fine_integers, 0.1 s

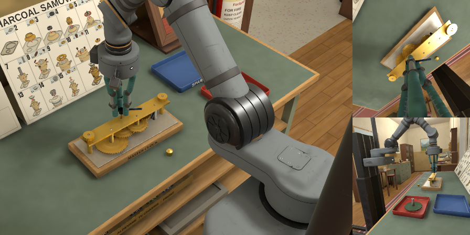R 609 -12 117, 0 0 -100, -5 -100 0, 17. Base. Camera -181 618 1017, 50 -54 -67, -70 -71 5
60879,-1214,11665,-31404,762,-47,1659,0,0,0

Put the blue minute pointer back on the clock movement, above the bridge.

60832,-1196,11431,-31409,762,-68,1122,-2,3,-1
